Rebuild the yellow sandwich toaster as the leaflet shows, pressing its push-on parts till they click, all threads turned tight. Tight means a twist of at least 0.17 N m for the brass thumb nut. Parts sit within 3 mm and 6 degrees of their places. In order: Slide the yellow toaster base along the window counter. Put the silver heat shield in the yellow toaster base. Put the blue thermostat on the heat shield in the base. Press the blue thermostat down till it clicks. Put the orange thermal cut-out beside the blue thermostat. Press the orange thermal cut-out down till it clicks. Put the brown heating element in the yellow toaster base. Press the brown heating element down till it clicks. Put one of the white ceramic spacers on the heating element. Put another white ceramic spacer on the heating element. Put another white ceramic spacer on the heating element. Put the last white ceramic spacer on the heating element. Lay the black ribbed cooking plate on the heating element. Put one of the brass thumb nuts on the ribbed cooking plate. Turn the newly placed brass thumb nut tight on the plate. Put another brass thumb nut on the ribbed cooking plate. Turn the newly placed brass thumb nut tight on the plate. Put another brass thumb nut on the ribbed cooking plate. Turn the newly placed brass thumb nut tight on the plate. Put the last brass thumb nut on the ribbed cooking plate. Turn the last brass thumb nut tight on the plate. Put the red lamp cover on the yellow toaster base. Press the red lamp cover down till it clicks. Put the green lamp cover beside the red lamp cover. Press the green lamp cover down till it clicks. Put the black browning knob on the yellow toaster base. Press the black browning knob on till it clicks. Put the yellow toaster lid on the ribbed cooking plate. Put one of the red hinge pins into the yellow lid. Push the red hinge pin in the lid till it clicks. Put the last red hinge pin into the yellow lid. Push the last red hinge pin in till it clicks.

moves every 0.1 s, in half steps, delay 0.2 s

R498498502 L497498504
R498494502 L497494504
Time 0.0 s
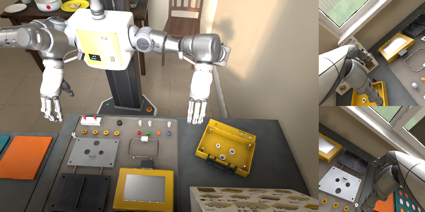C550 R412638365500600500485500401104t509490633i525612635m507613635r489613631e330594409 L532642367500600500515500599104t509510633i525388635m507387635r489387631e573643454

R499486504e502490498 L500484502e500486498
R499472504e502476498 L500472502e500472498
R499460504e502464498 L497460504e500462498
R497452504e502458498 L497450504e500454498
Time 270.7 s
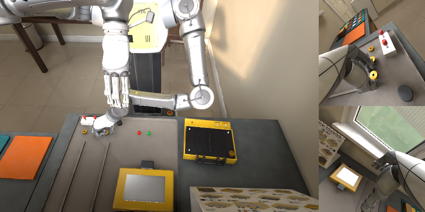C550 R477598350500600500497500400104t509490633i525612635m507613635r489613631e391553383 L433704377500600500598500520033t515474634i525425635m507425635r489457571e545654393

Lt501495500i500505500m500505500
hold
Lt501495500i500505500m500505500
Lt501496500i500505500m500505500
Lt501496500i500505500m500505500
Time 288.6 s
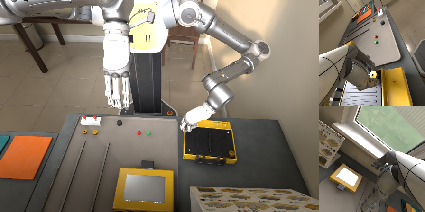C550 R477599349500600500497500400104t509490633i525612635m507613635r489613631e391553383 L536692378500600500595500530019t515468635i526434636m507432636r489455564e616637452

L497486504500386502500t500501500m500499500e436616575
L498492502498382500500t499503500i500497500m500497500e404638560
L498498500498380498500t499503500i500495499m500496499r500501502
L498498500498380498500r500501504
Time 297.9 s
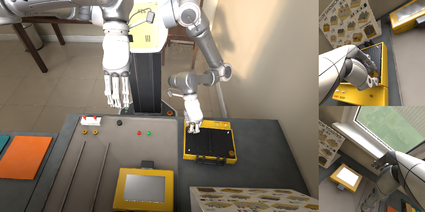C550 R477599350500600500497500400104t509490633i525612635m507613635r489613631e391553383 L536692378500600500471500596017t516467634i526434636m506433635r490457568e588673461

L498498502499620504500
L498500502499618504500
L500498502499612504500t500494498r500499499
L502498500502602502500t500495499i500502500m500502500e522382408
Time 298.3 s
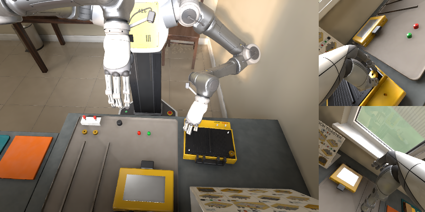C550 R477598350500600500497500400104t509490633i525612635m507613635r489613631e391553383 L536693378501600500563499578017t516467634i526434635m506432635r489456565e618634455

L500494498502566502500t500498500i500501500m500501500
L498492500499522504500t500501500i500499500m500500499r500501501
L500488502500468502500m500499500
L500484502500424500500t500501500i500499500m500499500
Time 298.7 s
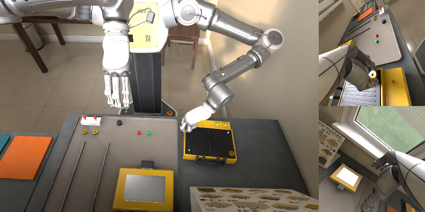C550 R477599349500600500497500400104t509490633i525612635m507613635r489613631e391553383 L536692378500600500596500530018t516468635i526434636m506432636r489455564e620619444

L495486503500400500500t500501500i500499500m500499500e480606576
L495492503498388500500t499503500i499498499m500498499e450652575
L498496502498380500500t499503500i499496500m500497500e421670555
L498498500498378498500i500496500m500498500r500500503
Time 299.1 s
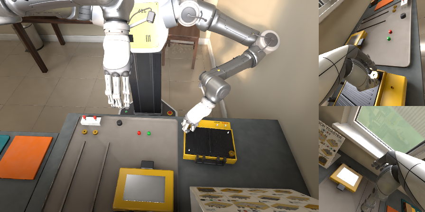C550 R477598350500600500497500400104t509490633i525612635m507613635r489613631e391553383 L536690378500600501573500568021t515468634i526432636m506431635r489456565e619629454

L498500500498380498500r500501505
L496506501498382498500t500498500i500501500r500501506
L495508503499412496500t501494500i500505500m500503500
L495508503501460496500t501494500i500506500m500504500
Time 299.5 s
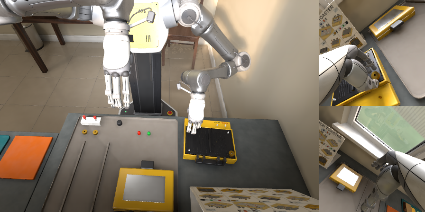C550 R477598350500600500497500400104t509490633i525612635m507613635r489613631e391553383 L537690378498600500483500599027t515471635i526428636m506428635r490457569e592669460

L498508502t501494500i500506500m500504500
Lt500500499i500501499m500505500
Lt500500499
L498500502500498500500t501494499i499505499m500500499r500500499
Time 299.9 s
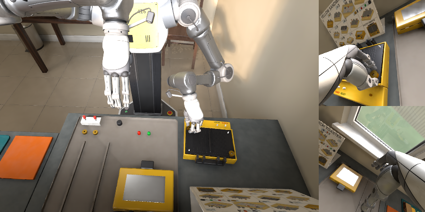C550 R477598350500600500497500400104t509490633i525612635m507613635r489613631e391553383 L536692378500600500456500590019t516467635i526432636m506432635r490457572e585674458

L498498502500528500500t501492499m500500499r500500497e539472508
L498498502500576500500t501493499
L500498502500608500500r500500497
L500500502500618502500m500502499r500499497e628354509
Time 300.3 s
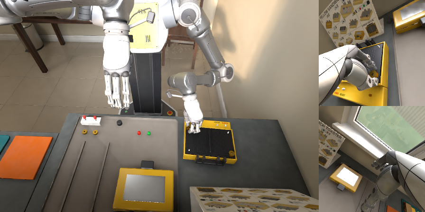C550 R477598350500600500497500400104t509490633i525612635m507613635r489613631e391553383 L536692378500600500471500596017t516466635i526433636m506432635r490457570e594667460

L500500502500620502500t501493498
L497500504500618502500t501492498m500503499r500499498
L498500502501612504500t501492498r500499498
L500500502501604504500t501492498r500499498
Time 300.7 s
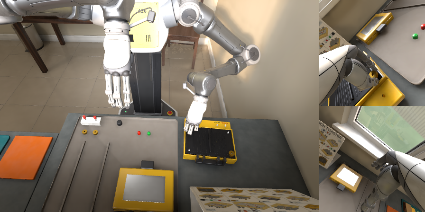C550 R477598350500600500497500400104t509490633i525612635m507613635r489613631e391553383 L536692378501600500544499590017t516466635i526434636m506432635r490456567e613644459

L502498500499586504500t500495499i500501500m500501500
L502494498500550502500t500499500i500500499m500501500r500501501
L500492500502506502500t500501500i500499500m500499500e499502496
L498488502502456500500t500501500e501550545
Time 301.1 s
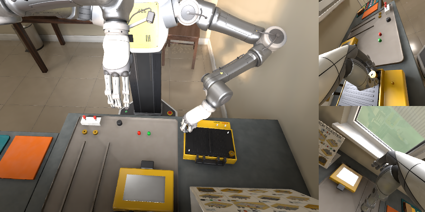C550 R477598350500600500497500400104t509490633i525612635m507613635r489613631e391553383 L536692378500600500594500535017t516466635i526434636m506432635r489455564e621615443

L497486504500418500500t500501500e495586574
L497488504498396500500t500501500i500499500m500499500e475622583
L497494504498386500500t499504500i499496500m500496500e448654573
L500498500498382498500
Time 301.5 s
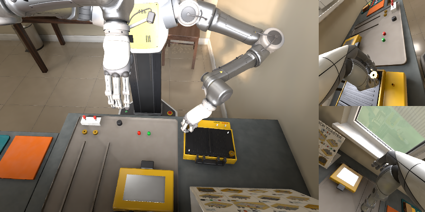C550 R477598350500600500497500400104t509490633i525612635m507613635r489613631e391553383 L536691378500600501582500557020t515468635i526432636m506430635r490456566e621623450

L498498498498380498500m500498500
L498500500498382498500i500498500m500501500r500500503
L495506503499384496500t501496499i501503499r500500506
L495508503499420496500t501492500i501507500m501504500
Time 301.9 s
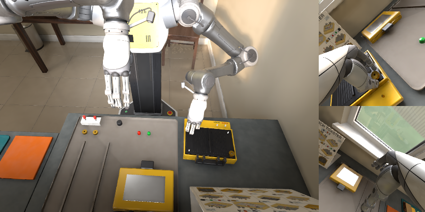C550 R477598350500600500497500400104t509490633i525612635m507613635r489613631e391553383 L537690378498600500501500600028t515472635i525429636m506427635r490456566e599663460

L493508503t501494500i500506500m501505500r500500503
L498506502t501495500i500501500m500505500
L500502502500500498500t500501499m500502500
Lt501494498i499506498m500501499r500500499
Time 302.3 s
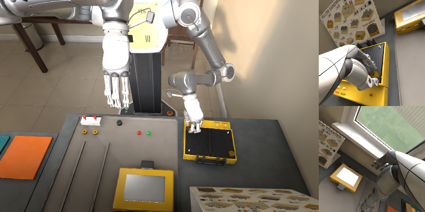C550 R477598350500600500497500400104t509490633i525612635m507613635r489613631e391553383 L536692378499600499456500590019t516467635i526432636m507431635r489456571e586674457

Lt501493498m500501499r500500497
Lt501494499i499506499
Lr500500497
L499498504500502500500r500500497
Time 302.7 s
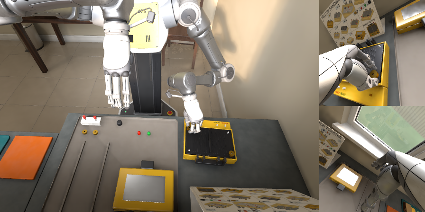C550 R477598350500600500497500400104t509490633i525612635m507613635r489613631e391553383 L536692378500600499456501590018t516467634i526433636m507432635r490456570e586674457

L500500502500538500500
L500500502500584500500t500494499r500499498e605412526
L500500502500610500500t500493499
L500500502500618502500t500493498m500502499r500499498
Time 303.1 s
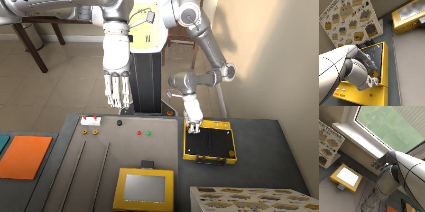C550 R477598350500600500497500400104t509490633i525612635m507613635r489613631e391553383 L536692378501600500474500597018t516467634i526433636m507432635r490456566e597665460

L497500504502620502500t500493498
L497500504502620502500t500493498
L499500504501612504500
L502500502501602504500
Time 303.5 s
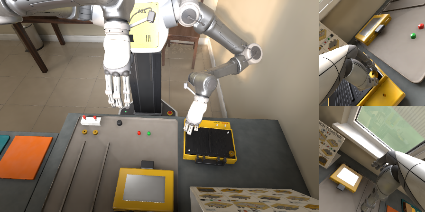C550 R477598350500600500497500400104t509490633i525612635m507613635r489613631e391553383 L536692378502600500557499582018t516466634i526433636m507432635r489455564e618633454

L502498500499580504500t500496499i500502500m500501500
L500494500500542502500t500499500i500501500m500500501
L498490502502494500500t500501500i500499500m500499500e499512506
L498486502502446500500e500556551
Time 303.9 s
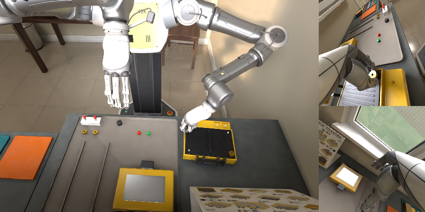C550 R477599350500600500497500400104t509490633i525612635m507613635r489613631e391553383 L536692378500600499595500530018t516467634i526433636m507431635r489455564e621613441

L497486506500414500500t500501499i500499499m500499499e495590576
L497490506498396500500t500501500m500499500e474628581
L498496502498384500500t499504500i499497500m500496500
L500498500498380498500
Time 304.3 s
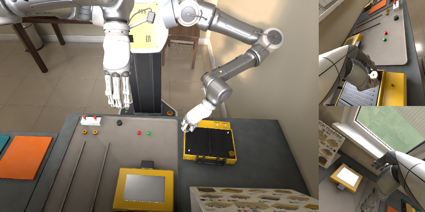C550 R477598350500600500497500400104t509490633i525612635m507613635r489613631e391553383 L536691378500600501580499560021t516468634i526432636m507430635r489455564e621623450

L498498498496380497500i500496500m500498500r500501502
L496502499496382497500m500501500r500501503
L495508503498390498500t501497500i500504500r500501507
L495510503501432496500t501494500m500505500e413568471
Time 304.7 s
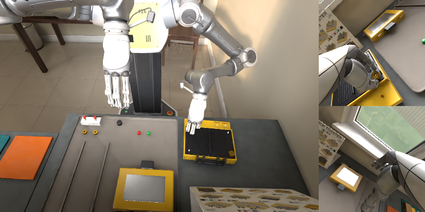C550 R477598350500600500497500400104t509490633i525612635m507613635r489613631e391553383 L537690378499600500496500600028t515472634i525428636m507426635r490456565e598664460

L493508503501476496500i500506500m500505500
L498504502t501495500i500501499m500505500
L500502502500500498500t500501500m500505500
Lt500498499i500503499m500500499
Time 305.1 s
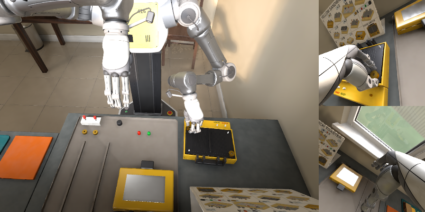C550 R477598350500600500497500400104t509490633i525612635m507613635r489613631e391553383 L536692378499600499456501590020t516468635i525432636m507431635r490456571e588672457

L498500502500506500500t501494498i499506499m500501499r500500498
L498500502500548500500i500505500r500500497
L498498502500592500500r500500497
L500498502500614500500t500495499i500503499r500500497e629364518
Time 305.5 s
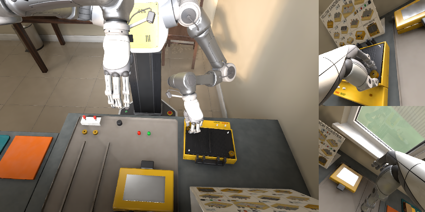C550 R477598350500600500497500400104t509490633i525612635m507613635r489613631e391553383 L536693378500600499461501592018t516467634i526433635m507432635r490456570e592669458

L499500504500618502500t500494499i499503499r500500497
L497500504502620502500i499504499
L497500504502618502500m500502499r500499498
L500500502502608502500r500499498
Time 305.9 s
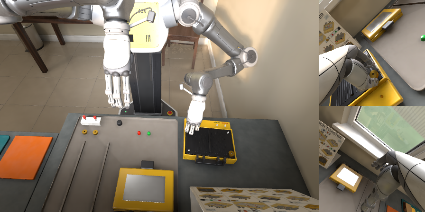C550 R477598350500600500497500400104t509490633i525612635m507613635r489613631e391553383 L536693378501600499532500595018t516467634i526433636m507432635r490456567e611647459

L502500500501600504500i500503499
L502496500501572504500t500497499i500501500m500501500
L502494500500534502500t500501500i499500500m500499500r500501501
L499490504500486500500i499500500e501522518
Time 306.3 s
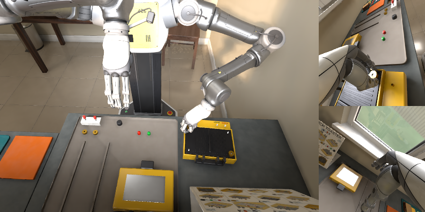C550 R477598350500600500497500400104t509490633i525612635m507613635r489613631e391553383 L536693378501600500591500542018t516467634i526433636m507433635r489455564e621616443

L499486504502440500500m500499500e503562559
L497486506500412500500t500502500i500500499m500498500e493596576
L495490503498396500500t500502500i500499499m500498500e472630577
L498496502498384500500t499503500i500497500m500497500e444658564
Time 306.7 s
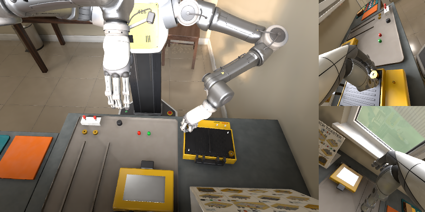C550 R477599350500600500497500400104t509490633i525612635m507613635r489613631e391553383 L537691378500600501588500547021t515468634i525431636m507431635r490456565e621617446

L500498500498380500500i500497500r500500501
L498498500498380498500i500498500m500499500r500500502
L496502499498380498500r500500504
L496506501498392498500t501497500i500503500m500502500r500500505
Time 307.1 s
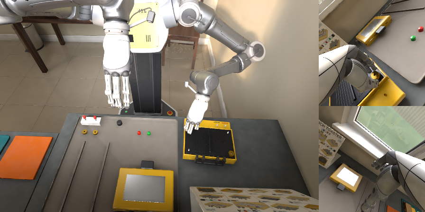C550 R477598350500600500497500400104t509490633i525612635m507613635r489613631e391553383 L537690378499600501527500596026t515471634i525429636m507428635r490456565e612647459

L495510503499436496500t501494500i500505500m500505500
L495508503
Lt500498500i500505500m500505500
L500500502t500501500i500501500m500505500
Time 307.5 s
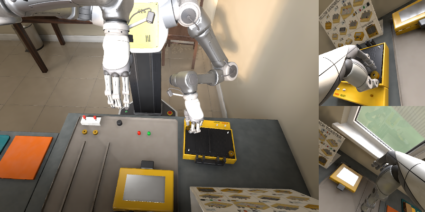C550 R477598350500600500497500400104t509490633i525612635m507613635r489613631e391553383 L536692378499600499457500590022t515469634i525431636m507430635r490456571e589672457

L500500500500498500500m500505500
L498500502500508500500t501495499i500503499m500500499
L498500502500552500500t501491498i500504499m500500499r500500497e567446514
L498500502500596500500t501491498
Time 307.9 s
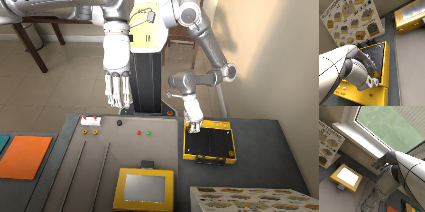C550 R477598350500600500497500400104t509490633i525612635m507613635r489613631e391553383 L537692378500600499456501590019t515469635i525432636m507435636r489456571e588672456

L500500502500614500500t501494498r500500497
L500500502500618502500t501493498i499504499m500502499r500500497
L497500504502620502500t501494499r500500497
L497500504502618502500r500499497
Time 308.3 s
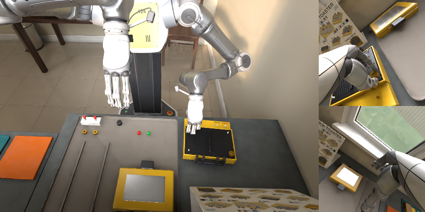C550 R477598350500600500497500400104t509490633i525612635m507613635r489613631e391553383 L536692378501600500512500599017t516467634i526433636m507434635r490456568e607654459

L499500504501606504500
L502500502502596502500
L502496500500570502500t500497500i500502500m500501500
L500494502502532502500t500501500i499500500m500501500r500501501
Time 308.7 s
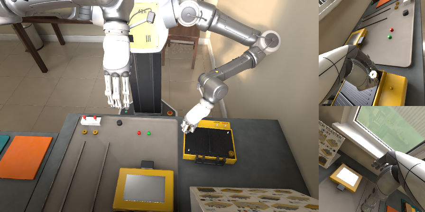C550 R477599350500600500497500400104t509490633i525612635m507613635r489613631e391553383 L536693378501600500587500549017t516466634i525433636m507433635r489455564e621615443

L499490504502486502500i499500500m500499500e502516516
L499486504500440500500t500502499i500500499e503556557
L499486506500412500500i500500499m500499499e495592576
L497490504498396500500t500503500i500499499m500499499
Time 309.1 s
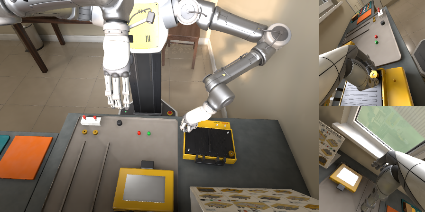C550 R477599349500600500497500400104t509490633i525612635m507613635r489613631e391553383 L536692378500600500592500540020t516468635i525431636m507432636r490456565e622616445

L498496500498386500500t499504500i500497500m500497499
L498498500498380500500
L498498500498380498500t500501500m500498500r500500502
L498502500498380498500m500499501r500500504
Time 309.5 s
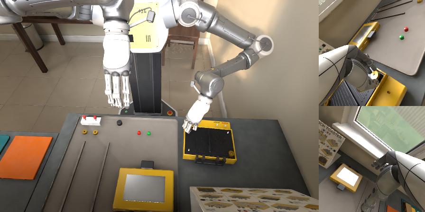C550 R477598350500600500497500400104t509490633i525612635m507613635r489613631e391553383 L536690379499600501548500588024t515470634i525430635m507430635r490456565e617637457

L496506501499392496500t500497500i500502500m500500501r500500506
L495508503499434496500t501495500i500505500m500504501
L495508503t501495500m500505500
Lt501496500i500505500m500505500
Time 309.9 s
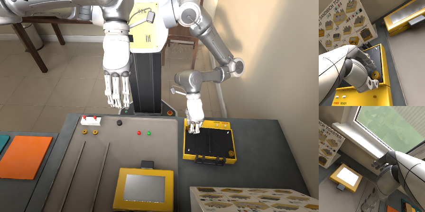C550 R477598350500600500497500400104t509490633i525612635m507613635r489613631e391553383 L536691378499600500460500592025t515470634i525429635m507428635r490456570e590671456

L498502502t500501500i500501500m500506500
L498500502m500505500
Lm500503500
Lt500495499i500504499m500502499r500500499
